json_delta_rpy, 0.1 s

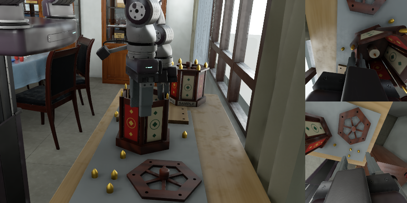R 431 -282 234, 1 0 -100, 44 -90 0, 58. L 485 -17 158, 10 -4 -99, -100 0 -10, 9. Base. Camera 497 -927 471, -5 94 -32, 100 7 4

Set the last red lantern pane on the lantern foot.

{"left": {"position": {"x": -1.1, "y": 0.5, "z": 0.1}, "grip": 0.00}}
